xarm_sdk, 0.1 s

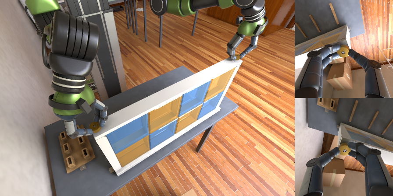R 603 -233 351, 2 8 -100, -41 91 7, 18, tips 0 -18 144, 12 17 145, -12 17 146. L 603 392 352, 1 -9 -100, 44 90 -7, 18, tips 0 18 144, 12 -17 146, -12 -18 146. Base. Camera 875 -213 706, -58 34 -74, 53 85 -3
right.set_servo_cartesian([603.3, -233.1, 351.5, 176.1, 2.8, -155.9])
right.set_gripper_position(121)
right.move_thumb(0.0, -17.9, 143.7)
right.move_index(11.5, 17.2, 145.4)
right.move_middle(-11.5, 17.2, 145.6)
left.set_servo_cartesian([602.6, 392.1, 351.5, -175.9, 2.8, 154.2])
left.set_gripper_position(122)
left.move_thumb(0.0, 18.1, 144.1)
left.move_index(11.5, -16.6, 145.8)
left.move_middle(-11.5, -17.7, 146.1)
base.move(0.0, 0.0, 0.0)

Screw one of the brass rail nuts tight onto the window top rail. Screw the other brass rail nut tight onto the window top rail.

right.set_servo_cartesian([602.1, -233.3, 353.7, 176.1, 2.7, -167.9])
right.set_gripper_position(20)
right.move_thumb(0.0, 6.6, 131.6)
right.move_index(11.5, -2.3, 137.4)
right.move_middle(-11.5, -3.3, 137.3)
left.set_servo_cartesian([602.8, 390.9, 354.5, -176.3, 3.2, 142.2])
left.set_gripper_position(25)
left.move_thumb(0.0, -7.4, 131.5)
left.move_index(11.5, 4.2, 136.8)
left.move_middle(-11.5, 3.7, 137.2)
base.move(-0.1, 0.0, 0.0)
